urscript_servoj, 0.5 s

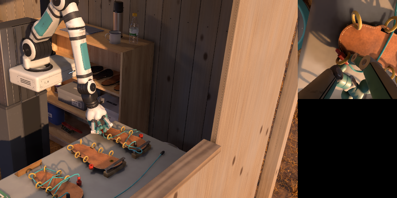R joints 6 32 134 82 13 -48, 466 12 46, 22 20 -96, 77 -63 4, 37, tips 0 25 107, 12 -3 149, 16 22 108, -16 22 108, -10 -3 148. Torso joints 766. Base. Camera 1417 -1241 975, -44 79 -43, 86 51 7
servoj([0.1095, 0.5613, 2.3467, 1.4300, 0.2236, -0.8322])
rq_move(195)
set_thumb([0.000, 0.025, 0.107])
set_index([0.012, -0.003, 0.149])
set_middle([0.016, 0.022, 0.108])
set_ring([-0.016, 0.022, 0.108])
set_little([-0.010, -0.003, 0.148])
set_torso([0.766])
set_base([0.000, 0.000, 0.0000])

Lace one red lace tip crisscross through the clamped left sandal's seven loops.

servoj([0.1045, 0.5570, 2.3646, 1.5860, 0.2158, -0.9437])
rq_move(196)
set_thumb([0.000, 0.025, 0.108])
set_index([0.007, -0.002, 0.147])
set_middle([0.016, 0.021, 0.108])
set_ring([-0.016, 0.021, 0.108])
set_little([-0.008, -0.003, 0.146])
set_base([0.000, 0.000, 0.0001])
